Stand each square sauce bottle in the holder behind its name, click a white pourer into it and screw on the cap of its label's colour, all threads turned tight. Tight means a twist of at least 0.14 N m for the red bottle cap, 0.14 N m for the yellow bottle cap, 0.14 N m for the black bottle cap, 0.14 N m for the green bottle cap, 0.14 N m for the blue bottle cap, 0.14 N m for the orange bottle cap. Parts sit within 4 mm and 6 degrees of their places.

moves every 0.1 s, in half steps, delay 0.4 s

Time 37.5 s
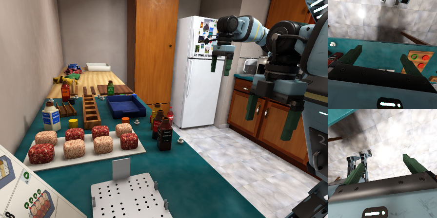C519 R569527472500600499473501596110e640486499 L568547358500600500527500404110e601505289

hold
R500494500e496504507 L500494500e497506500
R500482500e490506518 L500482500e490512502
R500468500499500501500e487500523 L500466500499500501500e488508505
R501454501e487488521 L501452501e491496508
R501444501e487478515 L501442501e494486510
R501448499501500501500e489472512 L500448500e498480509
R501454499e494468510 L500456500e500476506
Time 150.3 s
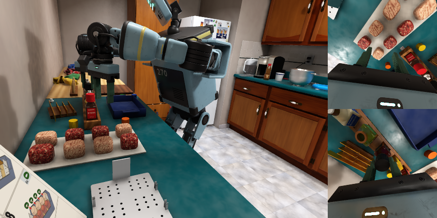C519 R406559484500600501599500488036e400513559 L450551407500600500419500558058e526507408

hold
R500504500499532501500
R500506500499566501500e500498500
R500506500497592500500
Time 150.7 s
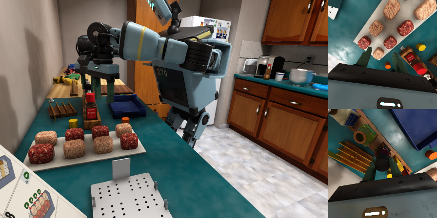C519 R406561484500600500599500488036e400514559 L450551407500600500419500558058e526507408

R500506500497606500500
R500506500497612500500e500504500
R500506497497614500500
R500506497497614500500
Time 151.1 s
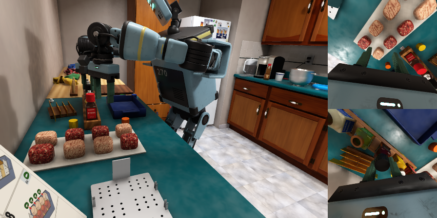C519 R406561484500600500594500466036e400514559 L450551407500600500419500558058e526507408

R501506499496614502500e500504503
R501506499496614502500
R500506497494614500500
R501506496494614500500e499504501
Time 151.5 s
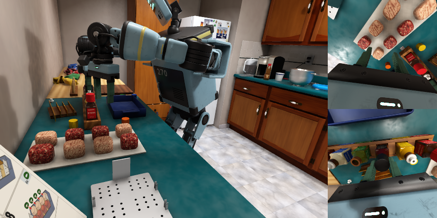C519 R405561484500600501550501414036e400515559 L450551407500600500419500558058e526507408

R501506496494616500500
R501506496496614502500
R500506494496614502500
R498506496495616503500e500504503
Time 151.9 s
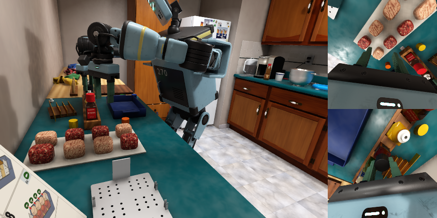C519 R405562484500600501460501408036e400516559 L450551408500600500419500558058e526507408

R498506496495614503500
R497506497495614503500
R497506497496614502500e499504501
R497506497496614502500
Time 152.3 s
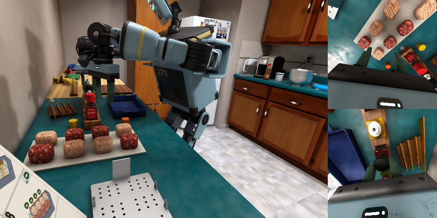C519 R406562484501600501405501468036e400517558 L450551408500600500419500558058e526507408

R497506497496614502500
R499506499496614502500e501506501
R499504499496614502500
R499504499497614500500
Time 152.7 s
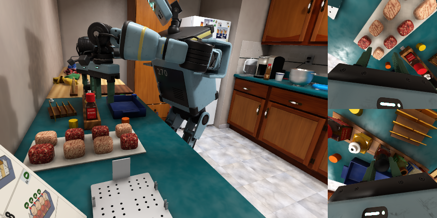C519 R406562484500600500413500549036e400517559 L450551407500600500419500558058e526507408

R497504497497614500500e500506500
R499504499496614502500
R499504499496614502500
R499504499496614502500e500506503
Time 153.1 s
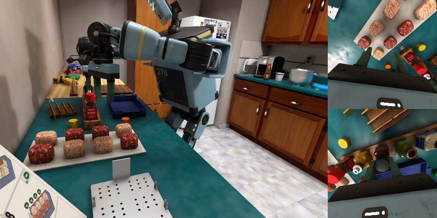C519 R406562484500600500478500598036e400518559 L450551407500600500419500558058e526506408

R497504497496606502500
R497504497496568502500
hold
R499504499497504503500
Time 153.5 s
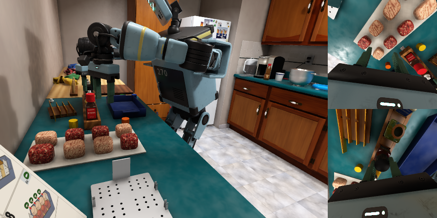C519 R406562484500600501558499581036e400520558 L450551407500600500419500558058e526507408

hold
hold
R500500500500500500500
hold
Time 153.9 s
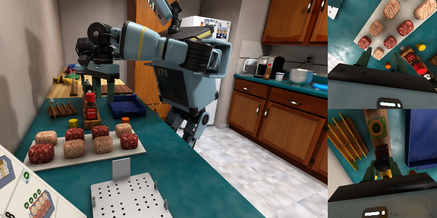C519 R406562484501600501590498543036e401520558 L450551407500600500419500558058e526507408

hold
hold
R500500500500500500512
hold
hold
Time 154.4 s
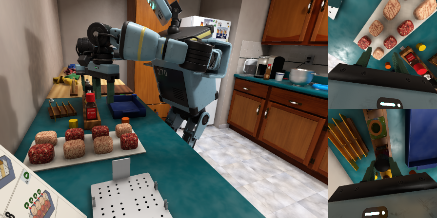C519 R406562484501600501590499543036e401520558 L450551407500600500419500558058e526507408

hold
R500500500500498500500
R499502499499470501500
R499504499499436501500
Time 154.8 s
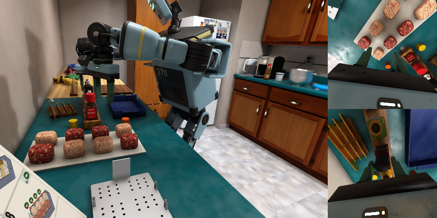C519 R406562484501600501590499543048e401520558 L450551407500600500419500558058e526507408

R499504499500412500500
R500502500501398501500
R500500500503392500500e499490501
R500500500503392500500
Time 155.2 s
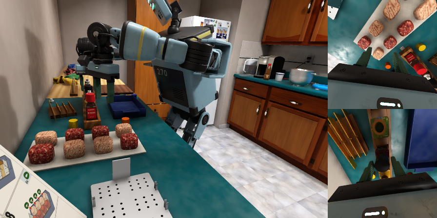C519 R406562484500600501583500556048e400520558 L450551407500600500419500558058e526507408

R497498500503392500500
R499500501503390500500
R500500500503390500500
R500502500503390500500e499490501
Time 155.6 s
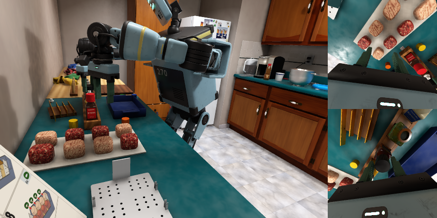C519 R406563484500600500523500597048e400520559 L450551407500600500419500558058e526507408

R500500500503392500500
R500500500503392500500
R500500500503390500500
R500500500503392500500
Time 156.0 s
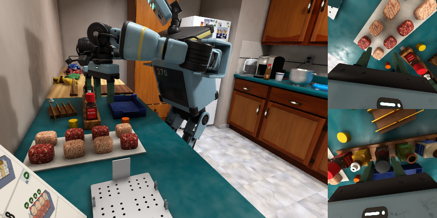C519 R406563484500600500445500584048e400519559 L450551407500600500419500558058e526507408

R500500500503392500500e499492501
R500500500503392500500
R500500500503392500500
R500500500503392500500
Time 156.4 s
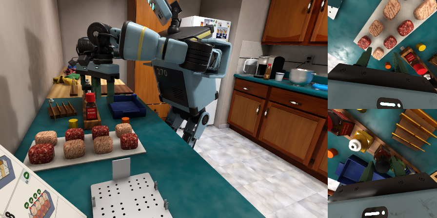C519 R406563484500600500404500528048e400518559 L450551407500600500419500558058e526507408

R500500500503392500500
R500500500503392500500e500492500
R500500500501400499500
R500500500500414500484
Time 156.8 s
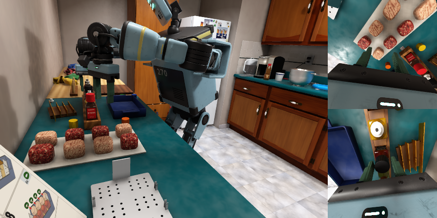C519 R406563484500600500418500442048e400517559 L450551407500600500419500558058e526507408

R500502500500446500500
R500500500
hold
R500500500501500501500
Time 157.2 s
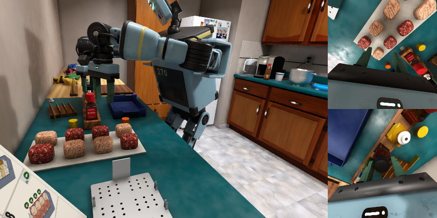C519 R406563484501600500480500402048e400516559 L450551407500600500419500558058e526507408

R500500500501500501494
R500500500500500500500
hold
hold
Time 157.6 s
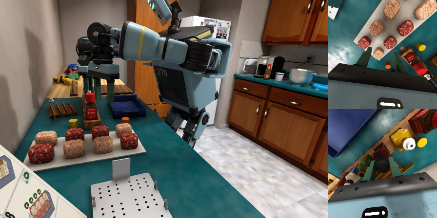C519 R406563484501600500496500400036e400516559 L450551407500600500419500558058e526507408

R500500500500534500500
R500500500499570501500
R500500500497594500500e499498501
R500500500497608500500
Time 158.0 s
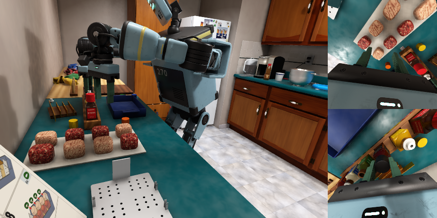C519 R406563484500600500496500400036e400516559 L450551407500600500419500558058e526507408

R499500499497616500500
R500500497496616502500e500502500
R500500497496616502500
R499500499494616500500
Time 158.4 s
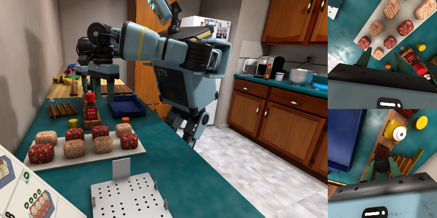C519 R406563484500600500446500416036e400516559 L450551407500600500419500558058e526507408

R499500499494616500500e500504503
R499500499496618502500
R499500499496616502500
R499500499496616502500e499504501
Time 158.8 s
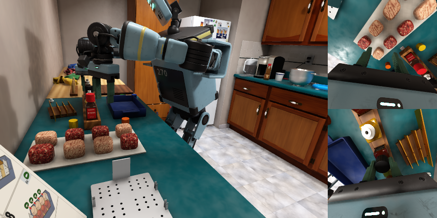C519 R406563484500600501401501485036e400517559 L450551407500600500419500558058e526507408

R499500499496616502500
R499500499497616503500
R499500499497616503500e501502499
R499500499496614502500
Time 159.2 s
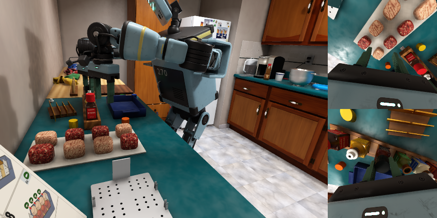C519 R406563484501600500424500565036e400518559 L450551407500600500419500558058e526507408

R499500499496598502500
R500500497496578502500
R500500497497560503500
R500500497496542502500e499496501
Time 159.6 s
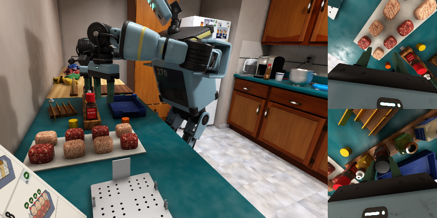C519 R406563484500600501500499600036e400519559 L450551407500600500419500558058e526507408

R498500496496524502500
hold
hold
R500500494496492502500
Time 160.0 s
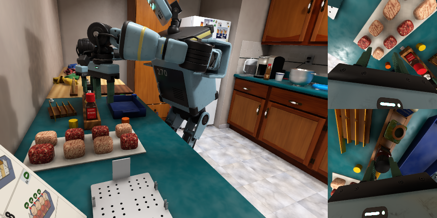C519 R406563484500600502551498586036e400521558 L450551407500600500419500558058e526507408

R500500494496484502512
R498500496499486501500
R500500497499494501500
hold
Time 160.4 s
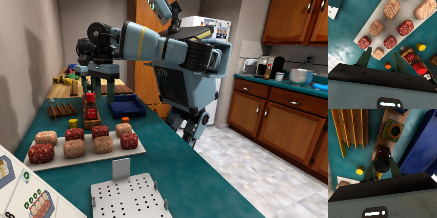C519 R406563485501600501556498583036e400520558 L450551408500600500419500558058e526507408

R501496501
R500484503
R503464500
R515438492500498500500e501456487
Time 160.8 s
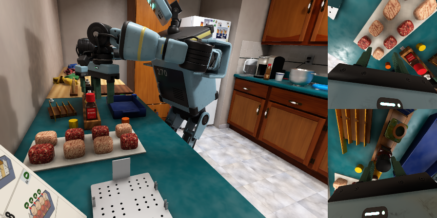C519 R406563484500600501550500586048e400520558 L450551407500600500419500558058e526507408

R532424483500492500500e504438477
R555446471500466500500e512456462
R573486463503438500500e519486452
R573518463503420500500e519506452
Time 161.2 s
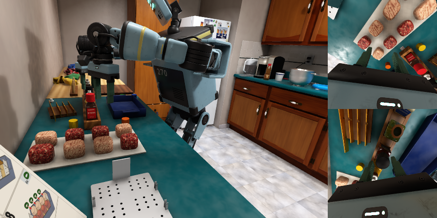C519 R406558484500600500550500587048e400518558 L450551407500600500419500558058e526507408

R566532465503412500500e518514459
R561538468501410499500
R561538468500410500510
R559544470500410500500
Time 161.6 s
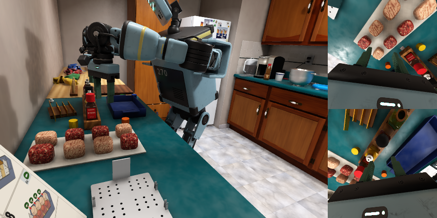C519 R419550477500600500520500598048e402510551 L450551407500600500419500558058e526507408

R559544470503410500500
R558542471503410500500
R559542470501410501500e527514460
R556542470500412500500e529512462
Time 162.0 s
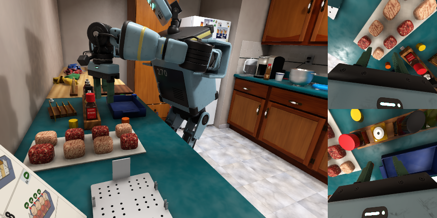C519 R432558470500600500455500589058e407513542 L450551407500600500419500558058e526507408

R556544470503412500500e532516461
R559546470503418500500e536520460
R561548468500430500500e539522460
R545542476500458500500e531518471
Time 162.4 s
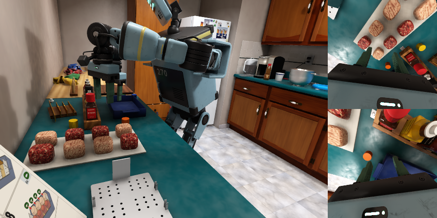C519 R444567464500600500409500542058e412518534 L450551407500600500419500558058e526507408

R529536486500484500500
R512524495
R504514498
R500506500
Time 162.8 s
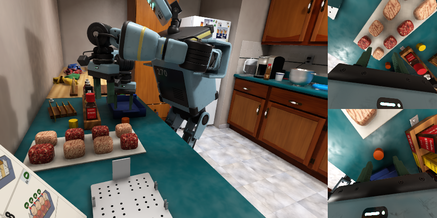C519 R455576458500600500400500493058e420522525 L450551407500600500419500558058e526507408

hold
hold
R498520509500502500500
R496538513500504500500
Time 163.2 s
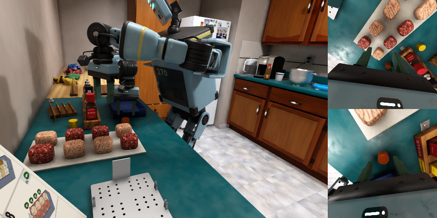C519 R459582456500600500401500486058e423524523 L450551407500600500419500558058e526507408

R498548511
R497546506
R499534501
R500518500500500500473
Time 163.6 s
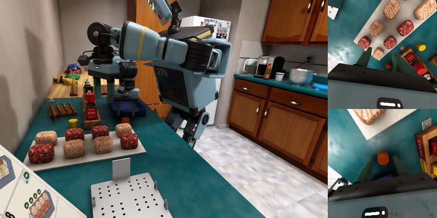C519 R459583457500600500401500486058e423525523 L450551407500600500419500558058e526507408

R500506500499498499500
R500502500500496500500
R500500500500496500500
hold
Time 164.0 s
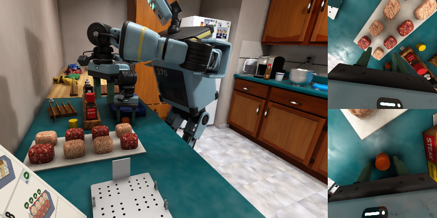C519 R459593458500600501401500488058e423531525 L450551407500600500419500558058e526507408

hold
R500500500500500500494
hold
hold
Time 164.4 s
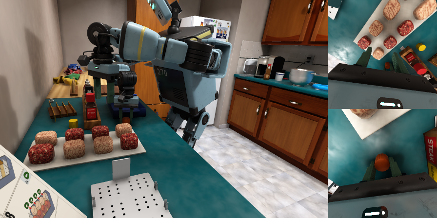C519 R459593458500600500401500485036e423531525 L450551407500600500419500558058e526507408

R500482500
R496460504
R483430519500496500500e474458514
R467414537500488500500
R448416558501466501500
R435434576503442500500
R427452582503426500500
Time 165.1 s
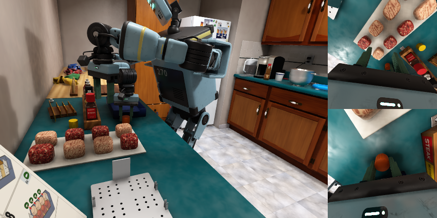C519 R458589459500600500401500485036e422529525 L450551407500600500419500558058e526507408

R425464584504418501500
R424470585504416501500
R424472585503416500500e460478601
R424474585503416500500e469478601
